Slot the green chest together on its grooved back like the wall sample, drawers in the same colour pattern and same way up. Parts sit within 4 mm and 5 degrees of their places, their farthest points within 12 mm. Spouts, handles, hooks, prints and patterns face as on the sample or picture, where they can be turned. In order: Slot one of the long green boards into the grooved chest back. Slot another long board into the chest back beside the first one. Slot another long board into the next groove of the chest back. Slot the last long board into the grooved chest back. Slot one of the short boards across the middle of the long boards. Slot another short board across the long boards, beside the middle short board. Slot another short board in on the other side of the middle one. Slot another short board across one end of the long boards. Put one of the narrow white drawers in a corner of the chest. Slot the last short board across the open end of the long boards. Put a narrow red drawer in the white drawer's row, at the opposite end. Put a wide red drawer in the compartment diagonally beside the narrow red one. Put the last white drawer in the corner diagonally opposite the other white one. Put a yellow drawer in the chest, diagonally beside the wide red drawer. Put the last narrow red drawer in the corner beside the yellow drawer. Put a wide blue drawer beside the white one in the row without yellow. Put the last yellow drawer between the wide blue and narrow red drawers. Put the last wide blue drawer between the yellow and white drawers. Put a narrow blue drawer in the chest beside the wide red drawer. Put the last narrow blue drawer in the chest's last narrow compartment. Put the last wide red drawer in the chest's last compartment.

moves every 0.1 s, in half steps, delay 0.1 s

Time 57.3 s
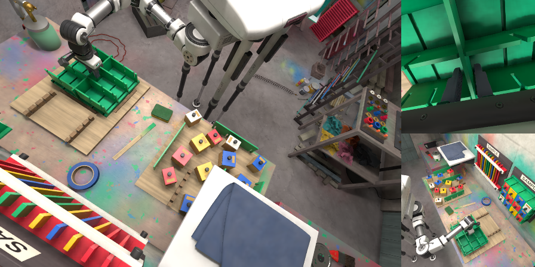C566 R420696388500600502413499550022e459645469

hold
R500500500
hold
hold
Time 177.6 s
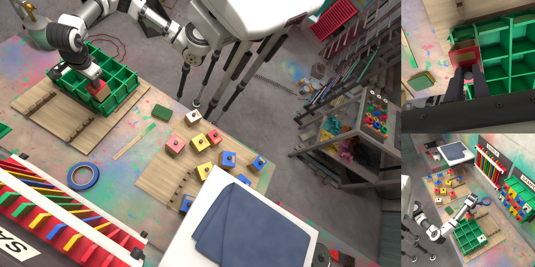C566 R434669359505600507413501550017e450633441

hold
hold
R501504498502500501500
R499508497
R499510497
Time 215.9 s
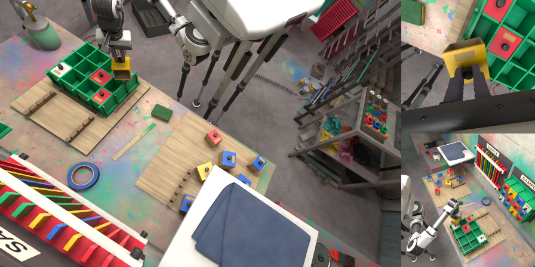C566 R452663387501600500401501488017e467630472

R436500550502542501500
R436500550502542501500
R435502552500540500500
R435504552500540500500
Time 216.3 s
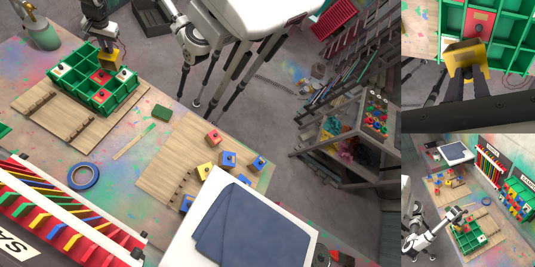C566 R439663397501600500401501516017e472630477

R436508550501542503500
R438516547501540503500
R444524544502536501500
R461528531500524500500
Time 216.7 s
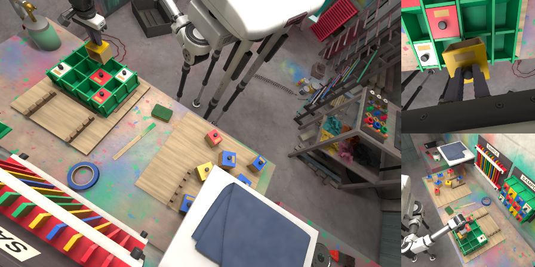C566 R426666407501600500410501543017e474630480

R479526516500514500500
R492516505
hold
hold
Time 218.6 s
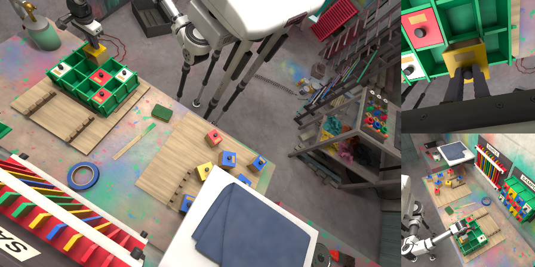C566 R422675410500600500413500550017e474634482

R500550500
R502558501
R500556500
R500544500
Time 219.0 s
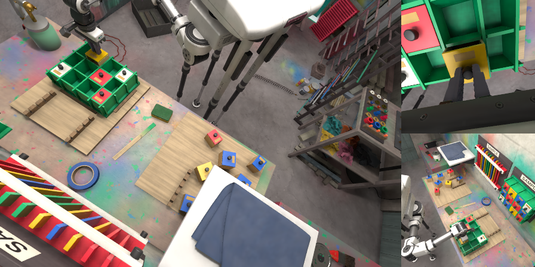C566 R422684409500600500413500550017e473638483

R500530500
R500514500
hold
hold
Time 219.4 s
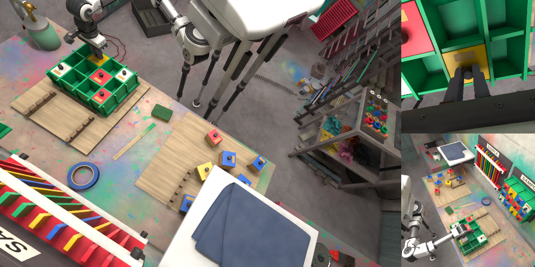C566 R422690409500600500413500550017e473641484

R500502500500500500514
hold
hold
R500500500
hold
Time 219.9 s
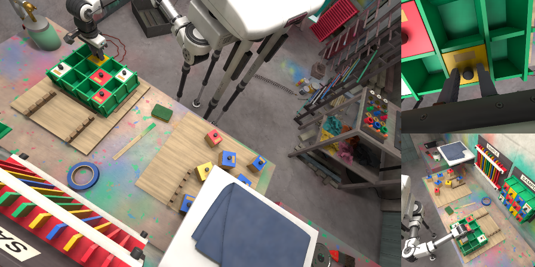C566 R422691409500600500413500550031e473641484

hold
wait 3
R500488500
R503476499
R508468495500498500500
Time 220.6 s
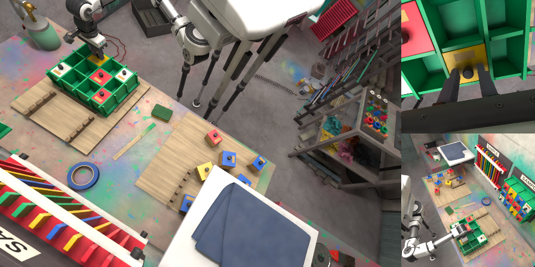C566 R422689409500600500413500550031e473641484

R519470488500496500506
R543480474500492500500
R567488461500488500500
R586496448500484500500
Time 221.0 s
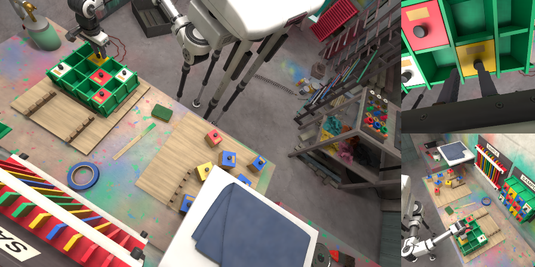C566 R427684406500600500412500547031e474638483

R595498440500482500500
R602500437498482499500
R602500437498482499500
R601500439498482499500
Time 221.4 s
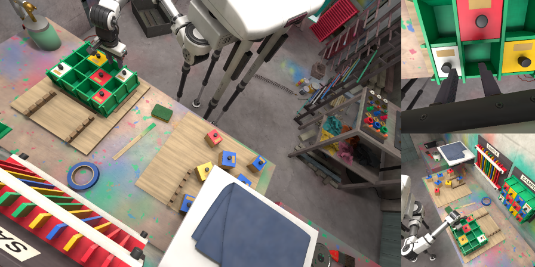C566 R447684395499600500407500536037e473635482

R601500439500482500500
R604500438501482498500
R605500436499480497500
R602500437499480497500e446500431
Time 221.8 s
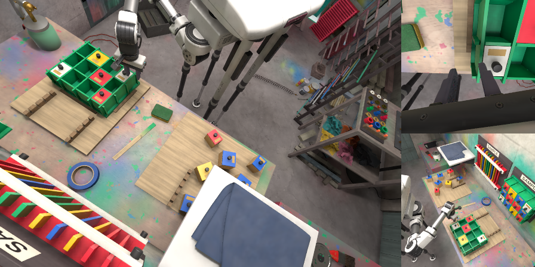C566 R467684383499600500403499524037e469631475

R602500437498482499500e443500420
R602500437498482499500e438504404
R602498437498482499500e445496389
R604498438499482497500e444504370
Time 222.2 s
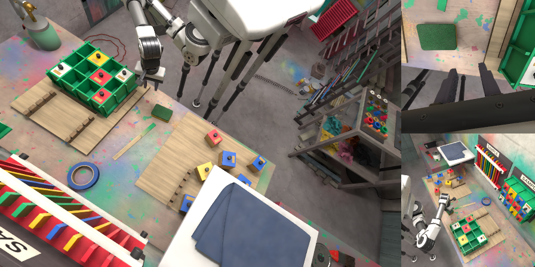C566 R488684371499600500401500511037e458629459

R602500437498482499500e452504356
R602500437498482499500e460512342
R602500437500482500500e479502339
R604500438501482498500e493506334
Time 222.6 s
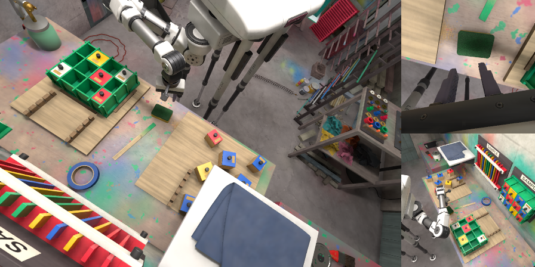C566 R508683359500600499400500499037e449630431

R604500438498482499500e512500338
R604500438498480499500e522512337
R604500438498480499500e541502348
R603500440501482498500e554498360
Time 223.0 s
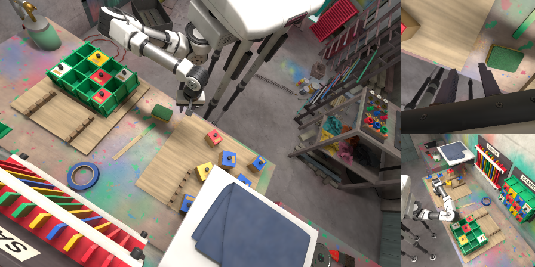C566 R529683347500600500401500485037e450630398

R603500440500482500500e561510364
R603500440498482499500e570514372
R601504439498482499500e578506388
R592506445498484499500e575496412
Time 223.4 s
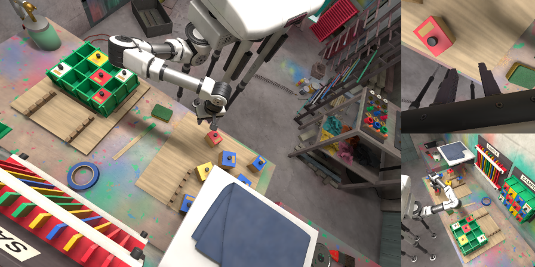C566 R549684335500600500404500473037e462632370

R578512453498486499500
R554516467498490499500
R530518481498494499500
R511512493
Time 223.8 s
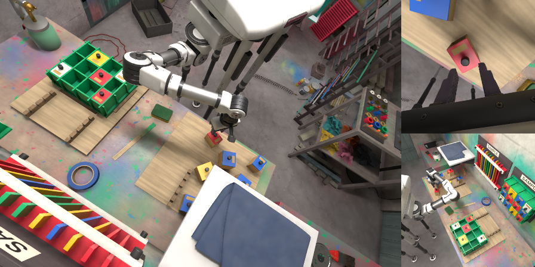C566 R563686327500600500406500465037e476632355

R504504498
hold
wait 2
R499508502
R498520503
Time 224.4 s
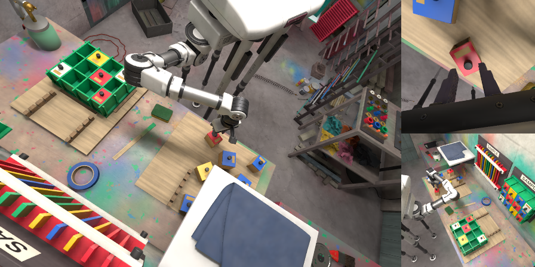C566 R564687327501600500406501465037e477632354

R498536503
R498544503
R501538503
R502526501500500500464
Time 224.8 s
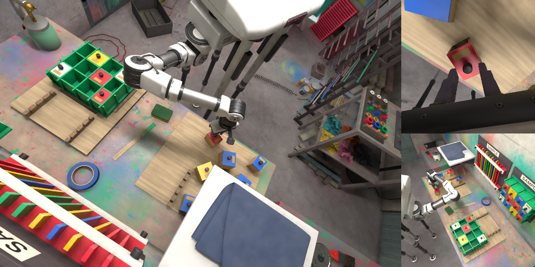C566 R564693327501600500406501465037e476634353

R500514500
hold
R500502500
hold
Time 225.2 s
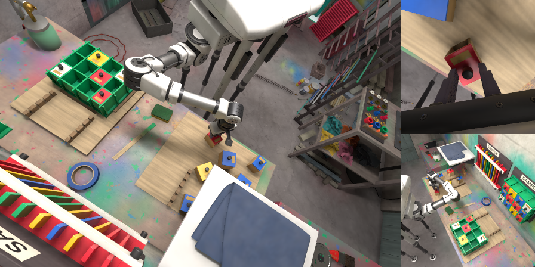C566 R564697328501600500406501465030e476636353

hold
hold
R500488500
R500476500
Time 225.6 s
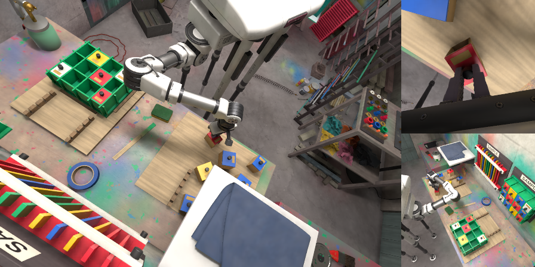C566 R564697328501600500406501465016e476636353

R497462501
R492458505
R475462515500504500500
R453468528500510500500
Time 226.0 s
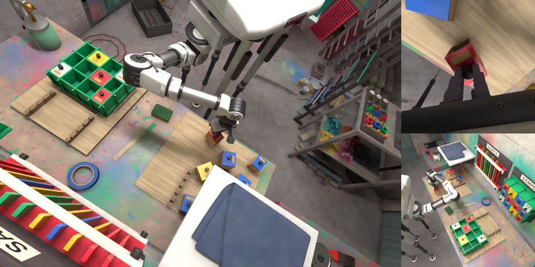C566 R563689328501600499406501465016e476633354

R426470543500516500500
R411468552502518501500e427498585
R402468556502520501500e424506597
R401468558502522501500e427510605
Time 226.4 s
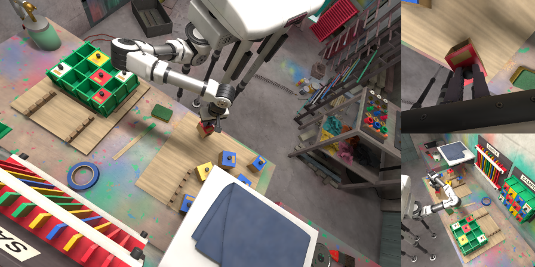C566 R548683336501600499403501475016e465631367

R400468560502522501500
R399468561502522501500
R399468561503522499500
R398468559503522499500
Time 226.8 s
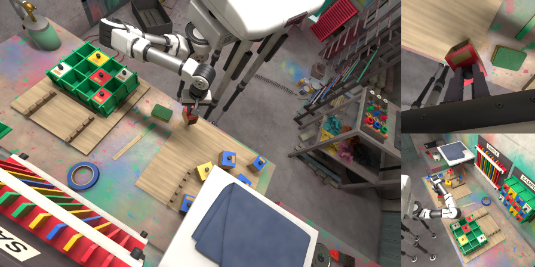C566 R528677348501600499401501490016e452633389

R398468559502520501500e473506644
R398468559502520501500e488498651
R399468561502522501500e505488658
R399470561502522501500e522482657
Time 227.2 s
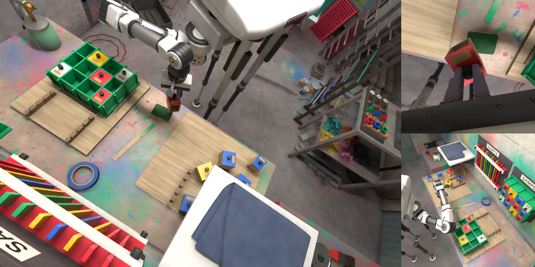C566 R508670359501600499400501504016e446636417

R397472560502522501500e533484649
R397476560500522500500e545488640
R397482560500522500500e556486630
R396486562502522501500e559488613
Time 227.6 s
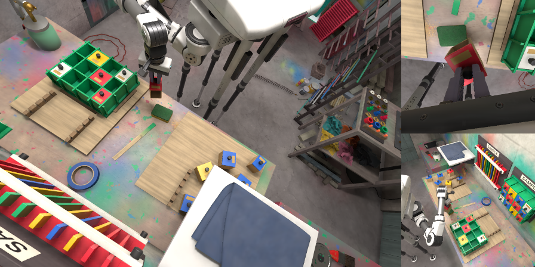C566 R488665371501600499402501520016e451633447

R398488563502522501500e559490597
R396492562502522501500e555494584
R396496562500522500500e548500568
R397500560500522500500e550492557
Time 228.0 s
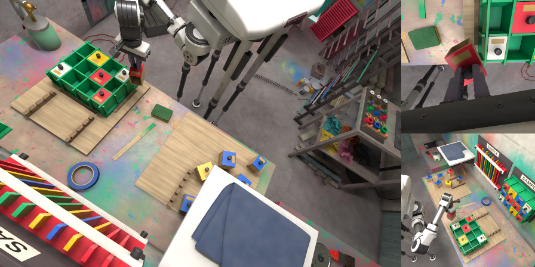C566 R467663383501600500406501534016e463632468

R397502560501522503500e543494546
R396502562501522503500e529502533
R396500562502522501500
R396502562500522500500
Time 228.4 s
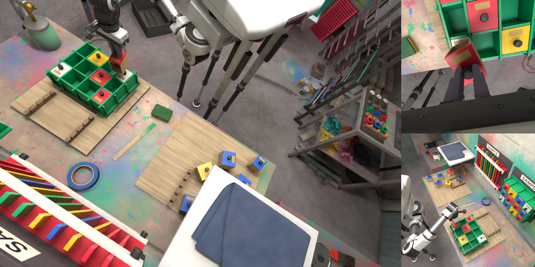C566 R447663395501600499412501548016e471631478

R397502560502522501500e513496510
R397502560501522503500e517478503
R396502559501522503500e508482498
R398506559499522502500
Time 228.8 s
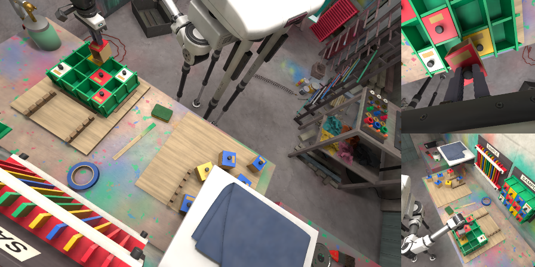C566 R426664408501600500421501561016e474631480

R407518552500520500500
R422526542502516501500
R448530525502510501500
R475526511
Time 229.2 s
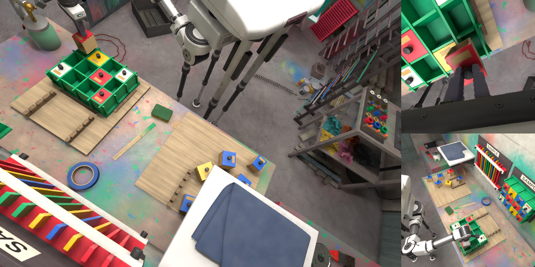C566 R409667418501600499429501571016e472632479

R492518502
hold
hold
hold
hold
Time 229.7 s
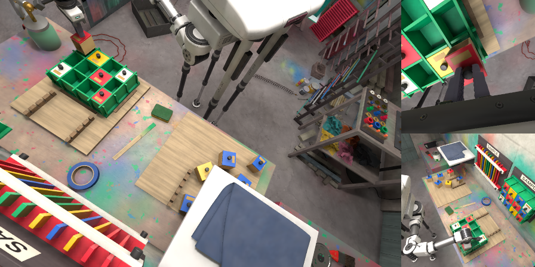C566 R407670419501600500430501571016e471634479

hold
R499504497499502502500
R498508496
R498510496499502502500
R499510497499500502500
R500510500499500502500
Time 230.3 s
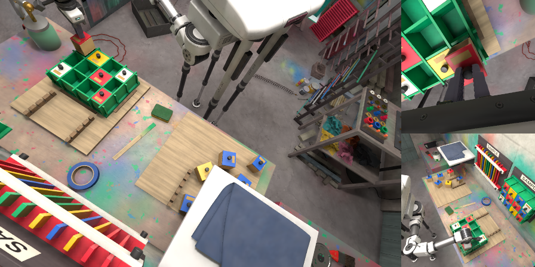C566 R407671418500600499431501572016e471635479

R499510502
R499510502
R500512500
hold
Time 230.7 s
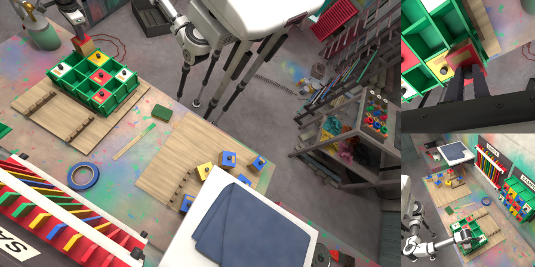C566 R406673418499600499431501572016e471636479

hold
hold
R500510500
R500520500
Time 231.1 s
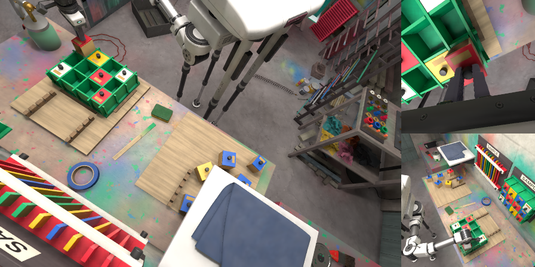C566 R407674418499600499431500572016e471636480

R500538500
R500550500
R500558500
R500556500
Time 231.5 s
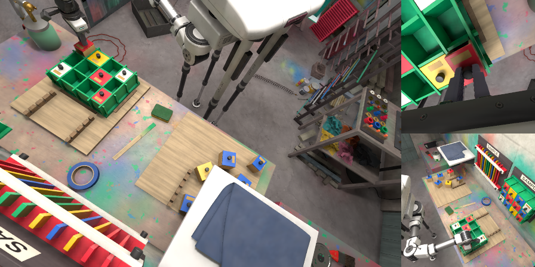C566 R407682418499600499431501572016e471639481

R500544500
R500530500
R500514500
hold
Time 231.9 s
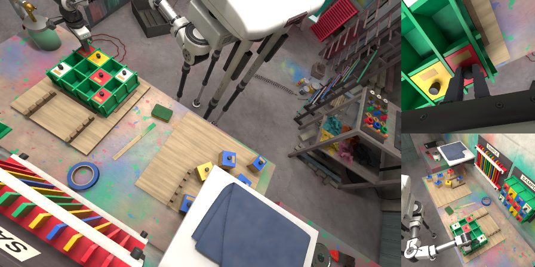C566 R407690418499600498431501572016e471644482

R500504500
hold
hold
R500502500500500500514
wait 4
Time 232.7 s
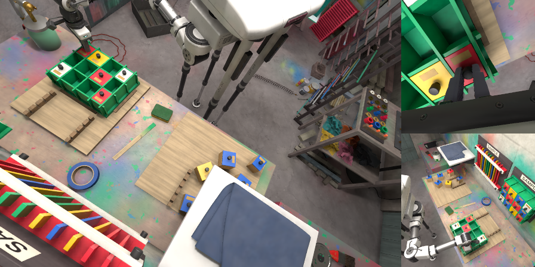C566 R407690418499600499431500572022e471644482

hold
R500498500
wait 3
R500488500
R500476500
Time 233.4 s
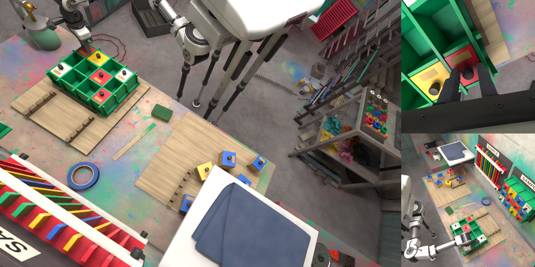C566 R407690418499600499431500572030e471644482

R505462496500498500500
R516460489500494500500
R540468472500484500500
R563480456500476500506
